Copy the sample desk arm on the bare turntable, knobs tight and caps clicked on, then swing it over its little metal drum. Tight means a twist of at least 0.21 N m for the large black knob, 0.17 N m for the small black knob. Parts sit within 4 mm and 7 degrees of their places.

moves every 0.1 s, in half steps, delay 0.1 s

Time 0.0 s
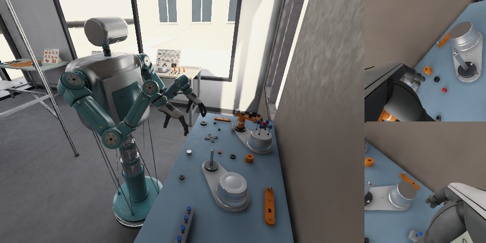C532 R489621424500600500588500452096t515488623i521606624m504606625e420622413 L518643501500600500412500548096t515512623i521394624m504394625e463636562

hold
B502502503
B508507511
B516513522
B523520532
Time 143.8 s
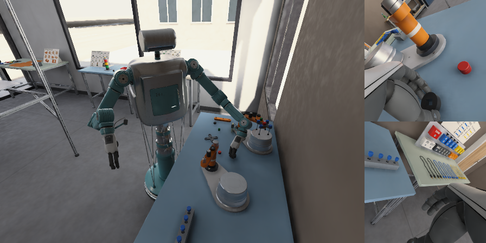C532 R417652406500600500525500403059t515510624i521584625m504584626e369640476 L581709474499600498560502580032t515478624i521431625m504431625e565638550

L489452477500488500500i500507499
L485430463500480500500
L479414452500476500500t501489498
L473408446500472500500i500508498
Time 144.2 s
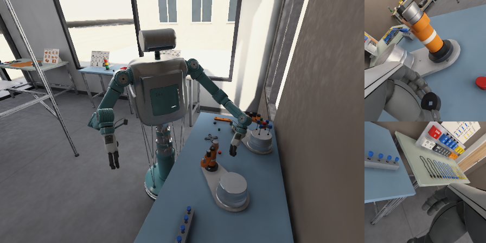C532 R417652406500600500525500403059t515510624i521584625m504584626e369640476 L579700469500600498553502585032t515478624i521431625m504431625e567637552

L471410445500470500500
L467414445500468500500
L463414444499466502500
L460416442499464502500
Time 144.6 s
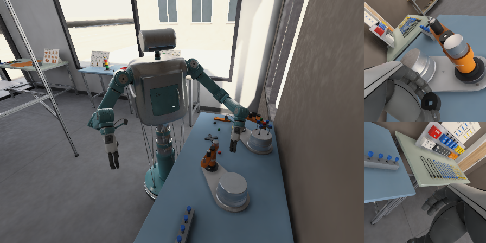C532 R417652406500600500525500403059t515510624i521584625m504584626e369640476 L572679456500600498531501595032t515478624i522432625m504431625e568635549

L455420442500462500500
L447428440500458500500
L441434439500456500500
L429444440500452500500
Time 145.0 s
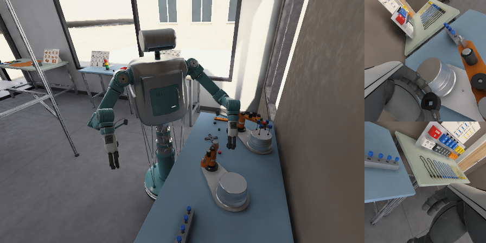C532 R417652406500600500525500403059t515510624i521584625m504584626e369640476 L562662444501600499503501600032t515478624i522432625m504431625e566633539

L422454441500450500500
L413472445500448500500
L407490449500446500500
L402508454500446500500
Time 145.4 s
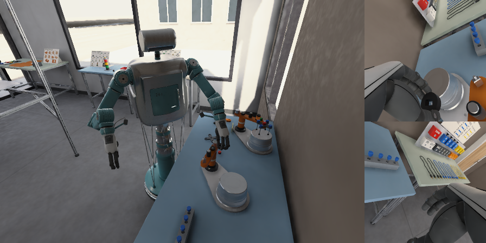C532 R417652406500600500525500403059t515510624i521584625m504584626e369640476 L547654433501600499471501596032t515478624i522432625m504431625e554632523

L407524462500450500500e412494443
L426532474500462500500e432494462
L450534484500476500500e458494477
L477522493500488500500
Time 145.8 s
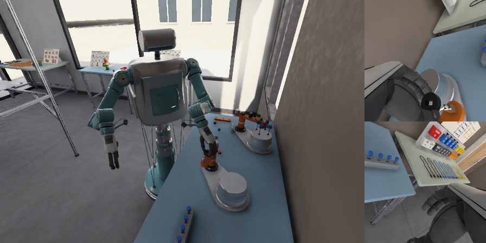C532 R417652406500600500525500403059t515510624i521584625m504584626e369640476 L527659425501600500438500579032t515478624i522432625m504431625e537631511

hold
hold
hold
L497510501497498501500
L496520500497496501500e504504504
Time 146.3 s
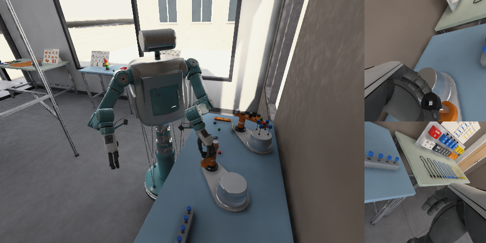C532 R417652406500600500525500403059t515510624i521584625m504584626e369640476 L526661424501600500436501577032t515478624i522432625m504431625e534630510

L497526501497496501500e507500504
L500524500e507500504
L500520500500500500500e505502503
L500520500e501504503
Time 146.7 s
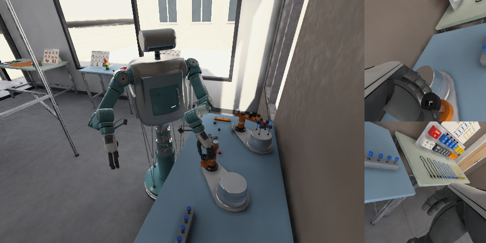C532 R417652406500600500525500403059t515510624i521584625m504584626e369640476 L525665424500600498434502575032t515478624i522432625m504431625e535631511

L500524500
L500530500
L500528500
L500522500
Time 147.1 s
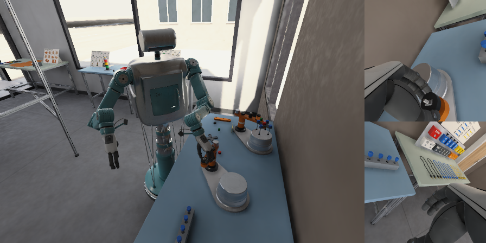C532 R417652406500600500525500403059t515510624i521584625m504584626e369640476 L525671424500600498434502575032t515478624i522432625m504431625e535632512

hold
L500504500
hold
hold
L500500500t502491499i499505499
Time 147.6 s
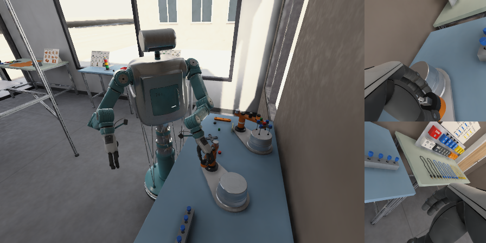C532 R417652406500600500525500403059t515510624i521584625m504584626e369640476 L525673424500600498434502575032t514478624i521431625m504431625e534633512

Lt501497500i500502500m500501500
Lt500501500i500499500m500499500
L500496500t500501500i500499500m500498500
L500480500t500502500i500498500m500498500
L500460500t500502500i500498500m500497500
L500442500t500505500i500493500m500494500
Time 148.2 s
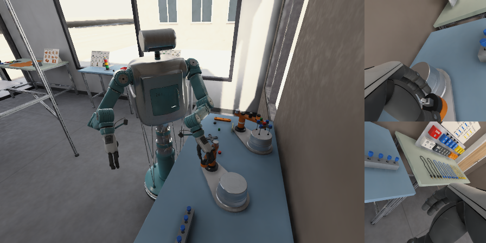C532 R417652406500600500525500403059t515510624i521584625m504584626e369640476 L525670424500600498434502575036t514480624i522430625m504429625e534633512

L502432501t501504500m500494500
L500438500m500495500
L500452500
L500474500
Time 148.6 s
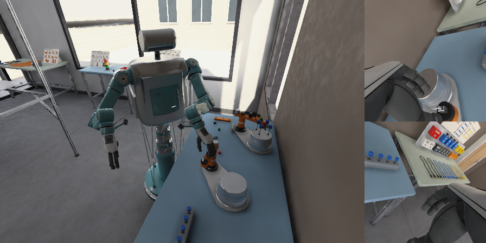C532 R417652406500600500525500403059t515510624i521584625m504584626e369640476 L525658424500600498434502575046t515484624i522423625m504423625e536629510

hold
hold
Li499499500
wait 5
B500500505
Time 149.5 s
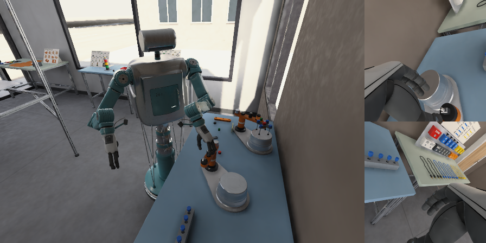C532 R417652406500600500525500403059t515510624i521584625m504584626e369640476 L525656424500600498434502575047t515485624i521422625m504422625e536628509

B500500518
L500502500 B500500536
B500501550
B501501558
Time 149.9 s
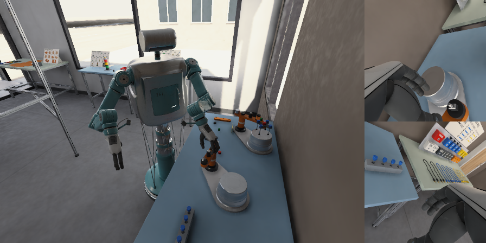C532 R422652404500600500529500404059t515510624i521584625m504584626e373640472 L529656427501600498431502573047t515485624i521422625m504422625e538628513

B501501557
B500500549
B500500534
L497498500 B500500515
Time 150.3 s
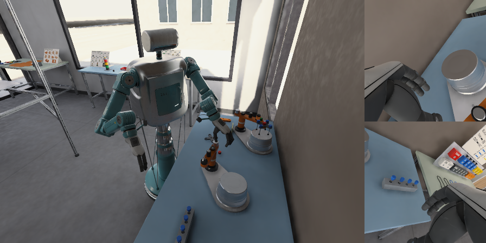C532 R451652401500600500546500411059t515510624i521584625m504584626e388640459 L552656442501600498419501559047t515485624i521422625m504422625e544628528

hold
hold
hold
hold
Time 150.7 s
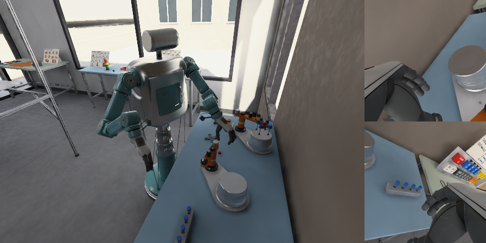C532 R454652401500600500548500412059t515510624i521584625m504584626e390640457 L554656445501600498418502557047t515485624i521422625m504422625e544628530

hold
L508476509500502500500t500502500i500498500m500497500
L520452523500506500500
L536444544500512500500
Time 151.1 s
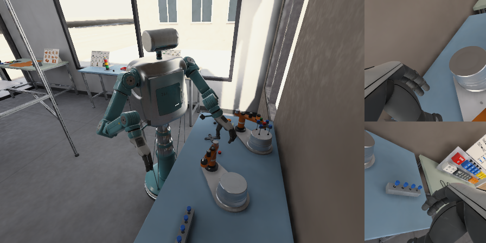C532 R454652401500600500548500412059t515510624i521584625m504584626e390640457 L555652446501600498418502558049t515485624i521421625m504421625e545628530

L549450563500516500500e571488553
L557466578502520501500e579492576
L562482588502526501500e571502590
L562496590502528501500e557510599
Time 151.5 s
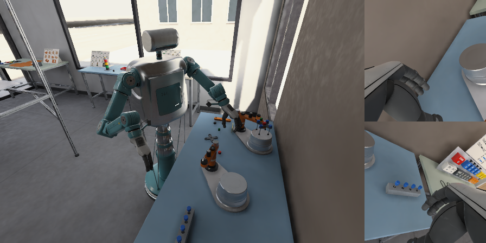C532 R454652401500600500548500413059t515510624i521584625m504584626e390640457 L566643460501600498426502568052t515486624i521420625m504419625e558626541

L559500591502526501500
L555500592502524501500
L552500595502526501500
L551500597500526500500
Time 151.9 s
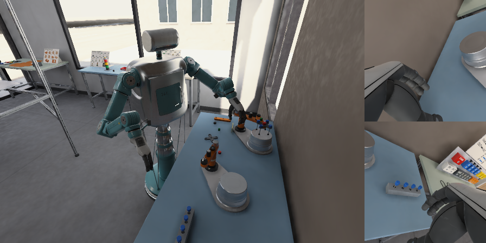C532 R454652401500600500548500413059t515510624i521584625m504584626e390640457 L578643479500600498441501581052t515486624i521420625m504419625e568628562

L547500599500526500500e515494608
L541502599502526501500
L537502601502526501500
L536500602503526500500
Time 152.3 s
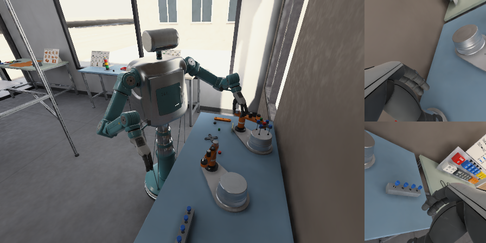C532 R454652401500600500548500413059t515510624i521584625m504584626e390640457 L587643500500600498458501591052t515486624i521420625m504419625e572626586

L532500604503526500500
L526500604502526501500
L522500606502526501500
L516500604500524500500e470450593
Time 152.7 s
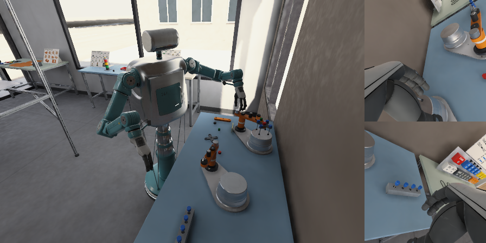C532 R454652401500600500548500413059t515510624i521584625m504584626e390640457 L594643523500600499476501597052t515486624i521420625m504419625e571617610

L513500601500524500500e460484571
L508504604502526501500e451520553
L505506607502526501500
L502522608502524501500
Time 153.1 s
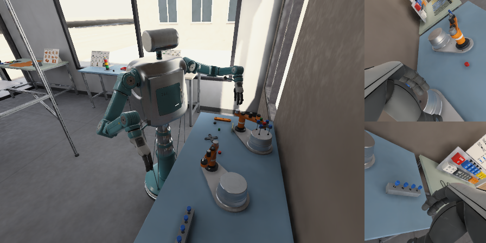C532 R454652401500600500548500413059t515510624i521584625m504584626e390640457 L596643544500600498495502600052t515486624i521420625m504419625e563612627

L499540602504524501500
L495560591504522501500
L495576580504518501500
L491588569503514503500
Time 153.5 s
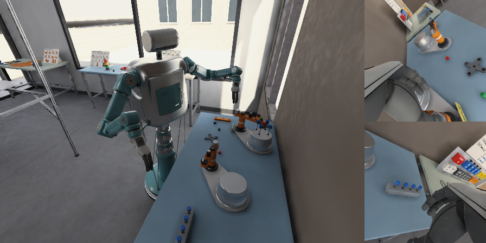C532 R454652401500600500548500413059t515510624i521584625m504584626e390640457 L596652564501600499511501599052t515486624i521420625m504419625e551622632

L490594560502512501500
L491596556502512501500
L491596553503512500500
L491596550503512500500
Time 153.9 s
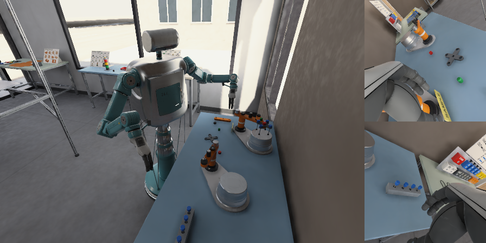C532 R454652401500600500548500412059t515510624i521584625m504584626e390640457 L594671577500600499521501598052t515486624i521420625m504419625e542628634

L491596550501512498500
L491594550500512500500
L492592549500510500500
L494578537501508498500
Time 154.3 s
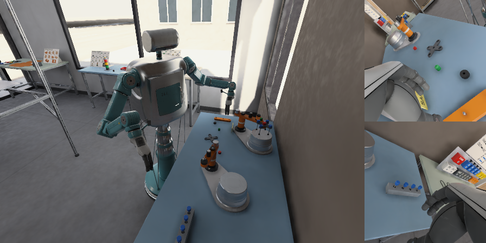C532 R454652401500600500548500412059t515510624i521584625m504584626e390640457 L593692588500600499529501596052t515486624i521420625m504419625e538632633

L498560524503506500500
L498534511
L499512504
L499502502
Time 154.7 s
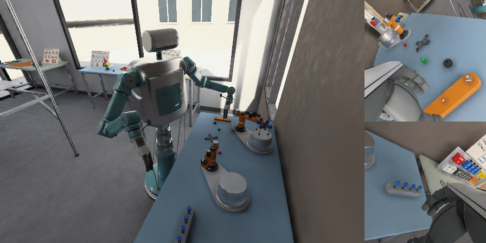C532 R454652401500600500548500412059t515510624i521584625m504584626e390640457 L592702593500600500532500595052t515486624i521420625m504419625e538635631

L500500500
Lt500497500i500502500m500502500
L501510498t500494500i500505500m500505500
L501524498498500499500
L500534500t500495500i500505500m500505500
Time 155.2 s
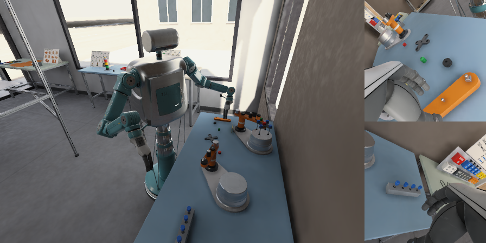C532 R454652401500600500548500412059t515510624i521584625m504584626e390640457 L592703593500600500532500595048t515484624i521422625m504421625e538635630

L500534500t500496500i500505500m500505500
L500528500t500496500i500505500
L500520500t500496500i500505500m500505500
L502512501t500496500i500505500m500504500
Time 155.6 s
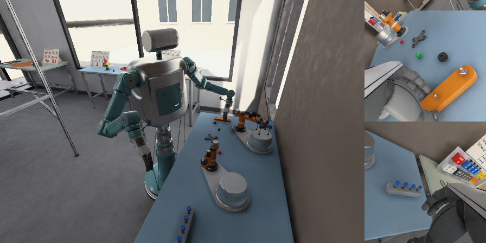C532 R454652401500600500548500412059t515510624i521584625m504584626e390640457 L592710593500600499532501595036t515479624i521428625m504427625e539637627

Lt500496500i500505500m500504500
Lt500496500i501500500m500505500
L500500500t500499500i500502500m501500500
L500500500t501489497i500509498m500503499
Lt502477493i499517495m500506497
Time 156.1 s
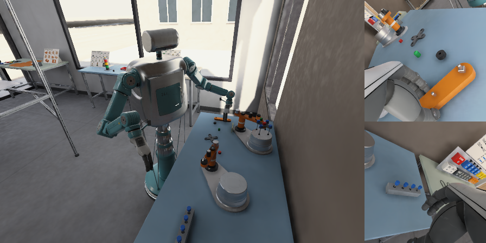C532 R454652401500600500548500412059t515510624i521584625m504584626e390640457 L592711593500600500532500595029t515475625i521432626m504431625e539638627

Lt503468488i499522492m500510496
hold
L500496500i499523492m501511497
L500478500
L500458500
L500448500
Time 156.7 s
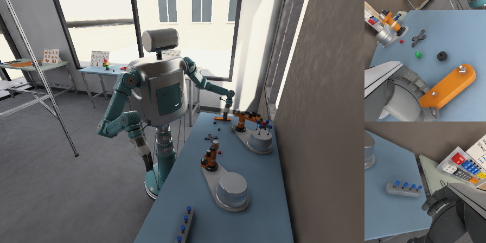C532 R454652401500600500548500412059t515510624i521584625m504584626e390640457 L592709593500600500532500595026t515474624i520433626m504433625e539637628

L500448500
L500464500
hold
hold
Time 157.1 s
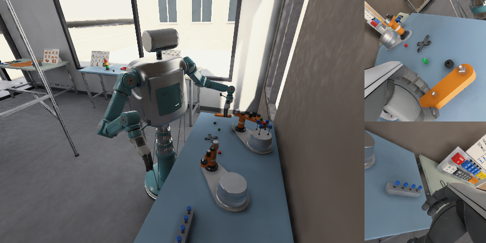C532 R454652401500600500548500412059t515510624i521584625m504584626e390640457 L592700593501600500532500595026t515474624i520433626m504433625e538634632

hold
B501498501
B504489507
B510477516
B516465525
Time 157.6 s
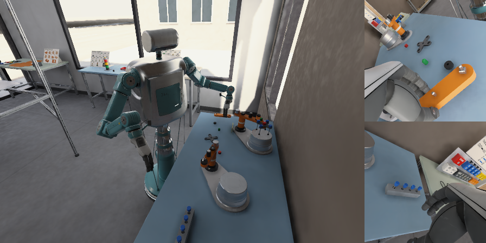C532 R455652400500600499549500413059t515510624i521584625m504584626e390640455 L591700593500600499532501595026t515474624i520433626m504433625e536634631

B520456532
B524449537
B526446540
B526445541
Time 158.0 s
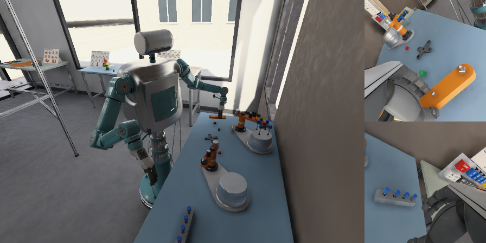C532 R462652379500600500558500419059t515510624i521584625m504584626e391640431 L576700585500600499521501598026t515474624i520433626m504433625e521634619

B524447539
B522453535
B518461529
B513471521
